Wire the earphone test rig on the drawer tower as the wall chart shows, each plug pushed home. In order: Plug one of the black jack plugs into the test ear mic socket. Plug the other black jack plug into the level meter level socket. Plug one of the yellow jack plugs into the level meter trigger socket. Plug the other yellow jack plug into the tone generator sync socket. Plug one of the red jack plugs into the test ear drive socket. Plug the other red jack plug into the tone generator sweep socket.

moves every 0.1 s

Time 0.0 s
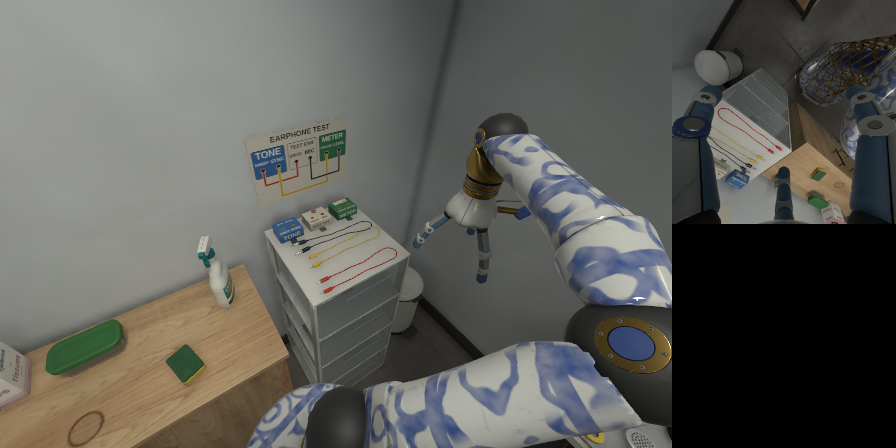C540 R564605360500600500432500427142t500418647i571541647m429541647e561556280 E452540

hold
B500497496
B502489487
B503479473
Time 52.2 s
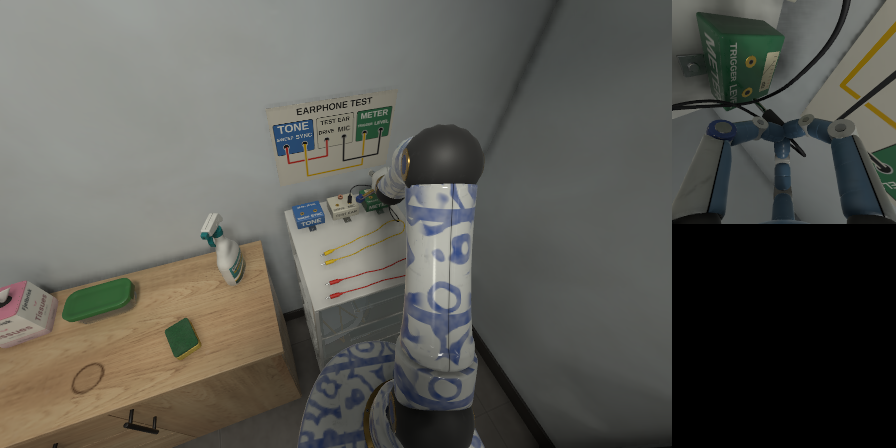C548 R538643434510556582499417556000t500492630i508502634m492502634e530550326 E491548

R499504500487506511500
R502504502492504507500
R503505503
R503505503
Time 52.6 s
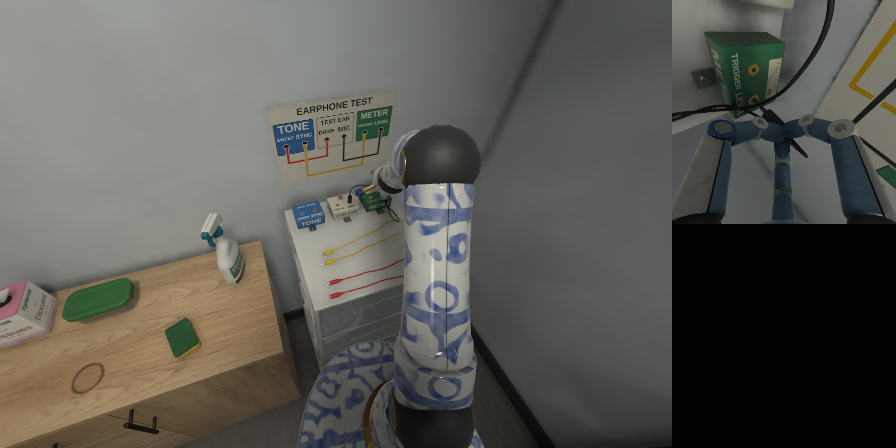C548 R538645435509564576509423564000t500492630i508502634m492502634e530550326 E491548

R503504503
R502503503
R501503501
R500505500
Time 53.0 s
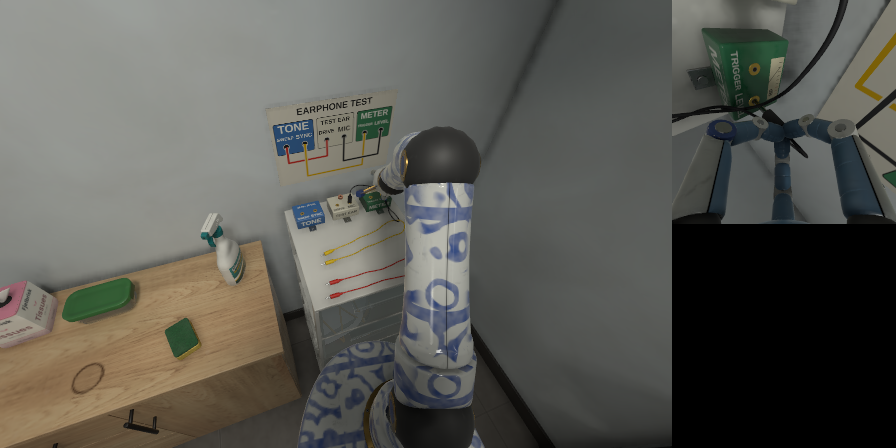C548 R539646436509564576508423563000t500492630i508502634m492502634e530552328 E491548

R500507499
R500505500
R500502500
hold
hold
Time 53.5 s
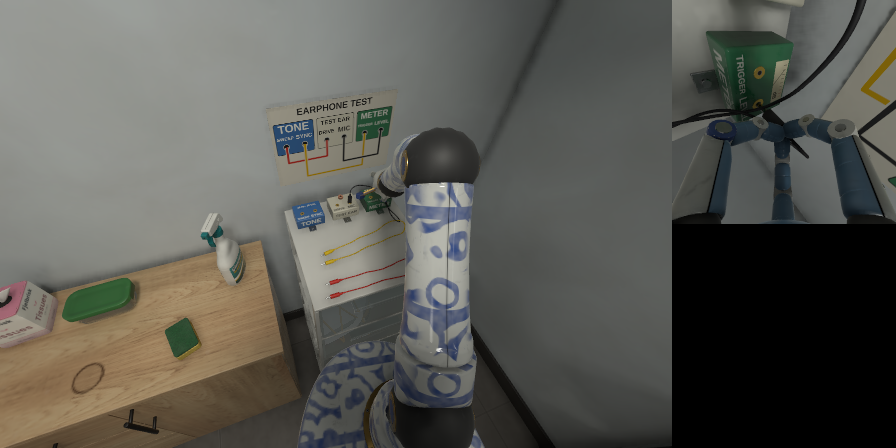C548 R539648436509564576508423563000t500492630i508502634m492502634e531552329 E491548

R500503500t500506496i483493487m516493487
R499505500t500507496i483492486m517493486
R500508500i482492486
R500509500
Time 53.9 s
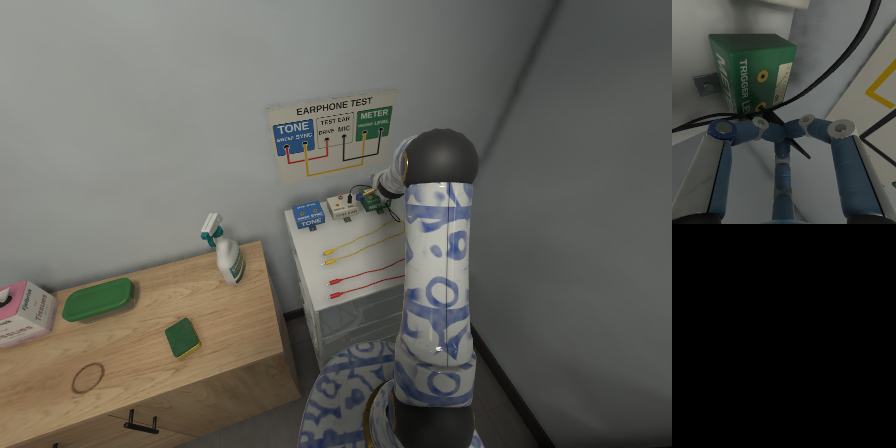C548 R539650436509564577508423563000t500493630i508503634m492503634e531553329 E491548

R500510499m517492486
R500513500
R501514500
R501514500
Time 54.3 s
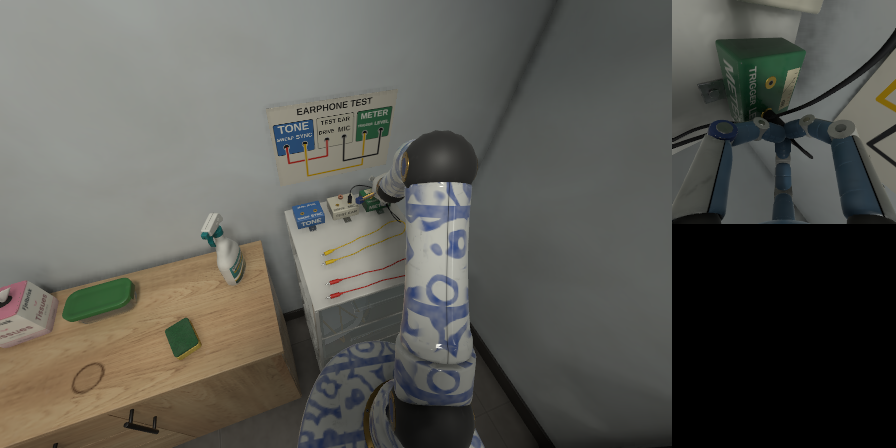C547 R539653436509564577508423563000t500493630i508503634m492503634e532555331 E491548

R500514500
R500515500t500506496
R500515501
R501514501
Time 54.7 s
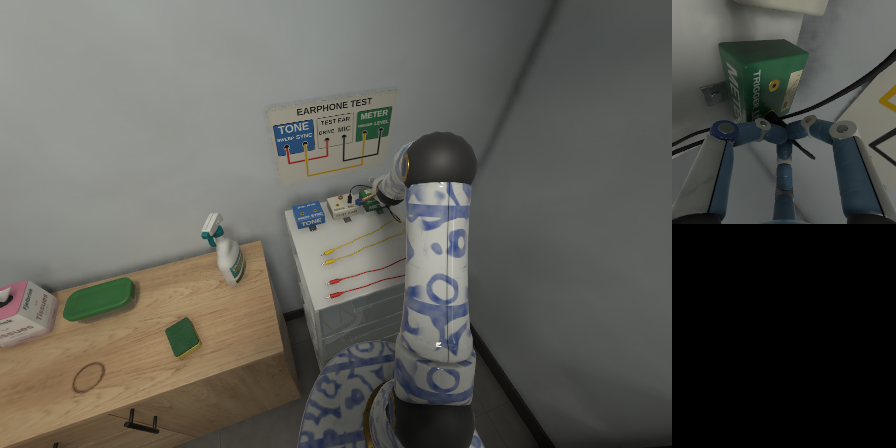C547 R539654436509563577508422562000t500495629i508505634m492505634e532556333 E491548

R501510501
R501506501
R501502501
R500499501
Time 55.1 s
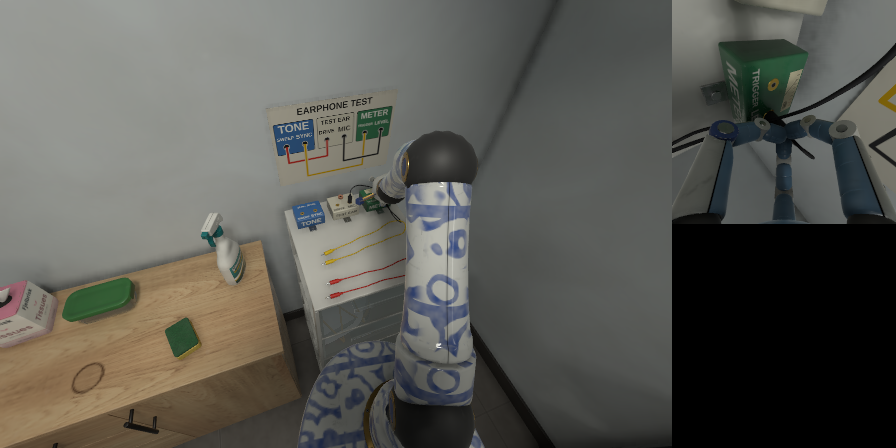C547 R539653436509564577508423563000t500494629i508504634m492504634e532555331 E491548

R500499501
hold
Ri482491485
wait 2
Rt500502498i488495490m511495490
Rt500494501i500502496m500502496
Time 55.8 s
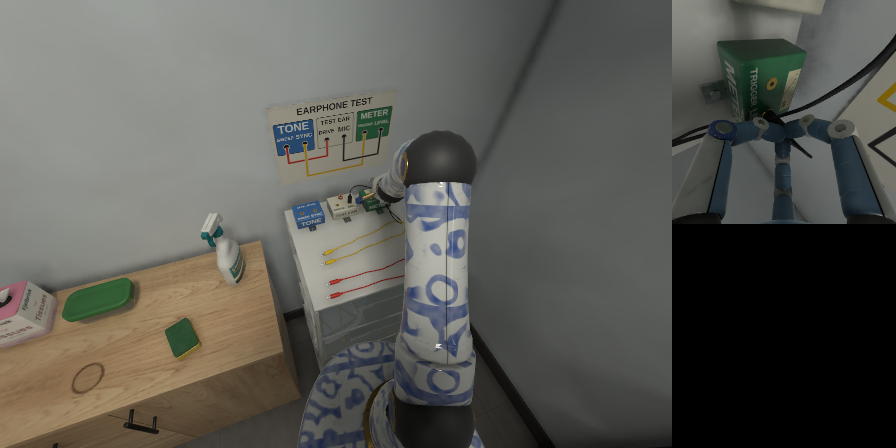C548 R539653436509564576508423563000t500492630i508503634m492503634e532555331 E491548

Rt500488503i508507498m492507498
Rt500487503i510508499m490508499
Rt500488504i509507501
Rt500495501i504503501m496502501
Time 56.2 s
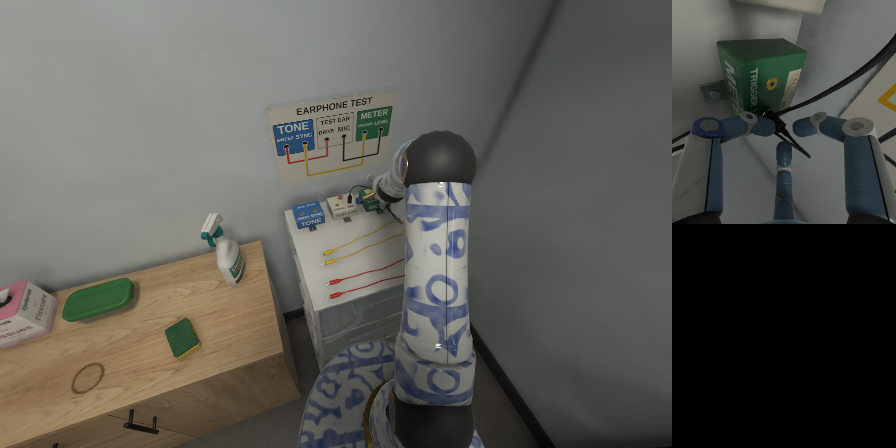C548 R539653436509564576508423563024t500480632i517510632m483510632e532555331 E491548

hold
R500500499i500499500
R500498495t500499501
R499494490
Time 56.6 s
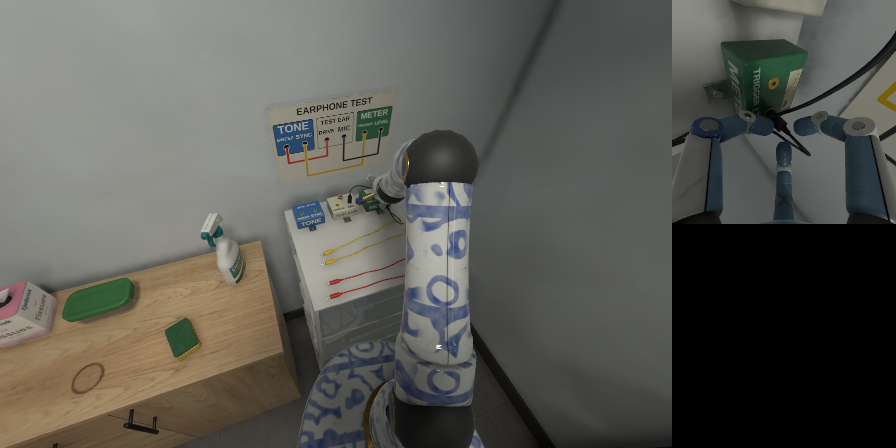C548 R539653434509564576508423564025t500479633i518510633m482510632e532554330 E491548

R499491486t500501500
R498490485
R498491486
R498493488
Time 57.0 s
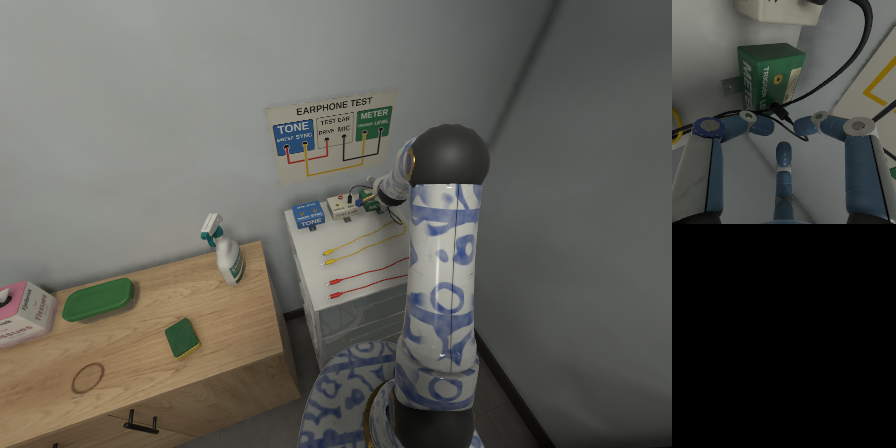C548 R538649428509564576508423563024t500480633i518510633m483510632e532549325 E491548

R499496492
hold
hold
hold
R500497496
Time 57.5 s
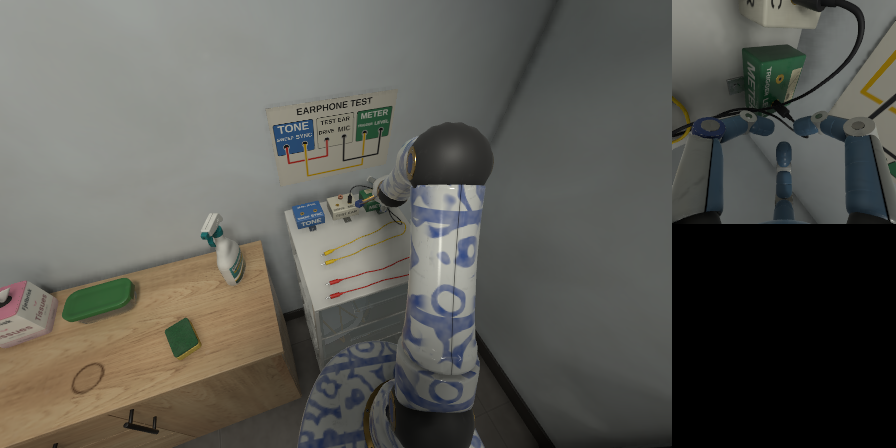C548 R538648427509564576508423563024t500480633i518510633m483510632e531548324 E491548

R499493492499500501500
R497489488495502505500
R494487485491504510500
R491487483488506513500
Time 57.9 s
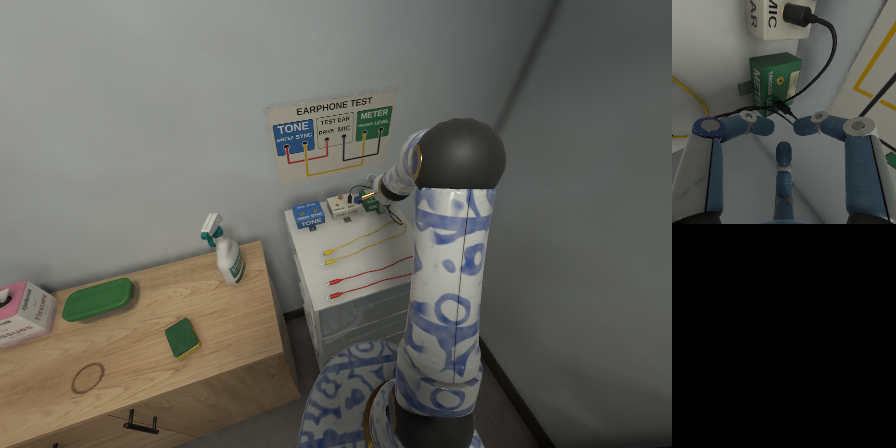C548 R536644421505571570518430569024t500480633i518510633m483510632e531544319 E491548

R490489483487507514500
R487491484487506513500
R485493484487506513500
R483497483486507512500
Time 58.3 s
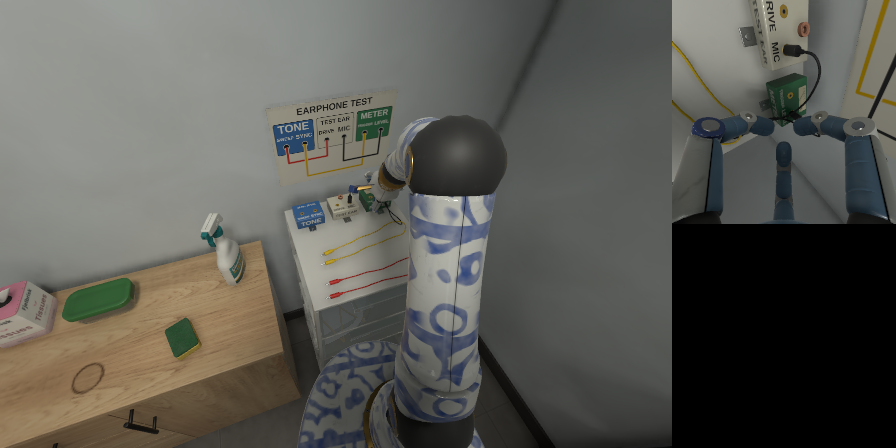C548 R530641414496583556537449578024t500480633i518510633m483510632e528541313 E491548

R481499483486508511500
R479501482486508510500
R478503481486508510500
R478506479486508510500
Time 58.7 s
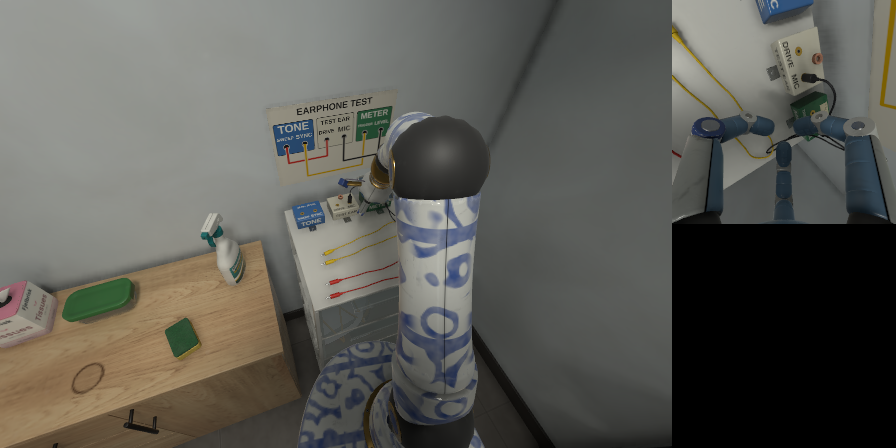C548 R521642405489591540552472580024t500480633i518510633m483510632e523540312 E491548

R477508479485508509500
R476509478485508509500
R475510478485509508500
R476512477484509507500
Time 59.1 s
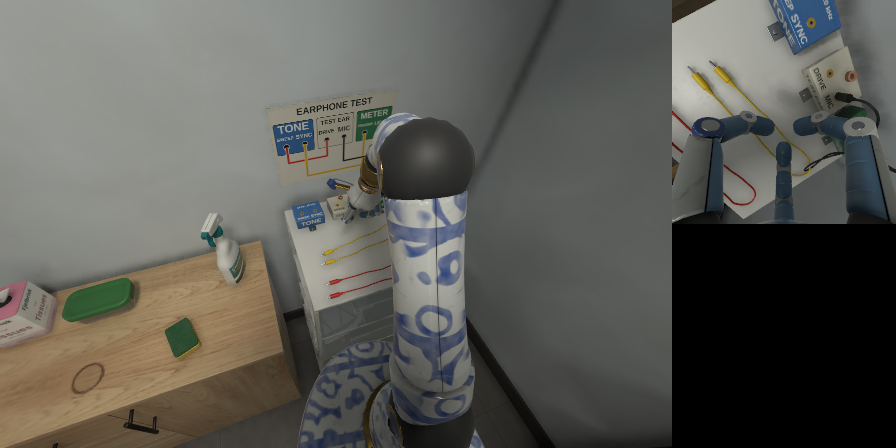C548 R512645397482595524563493577024t500480633i518510633m483510632e520541313 E491548

R476514477484509507500e489507509
R477515479484509507500
R478515480484509506500
R480516482484508505500
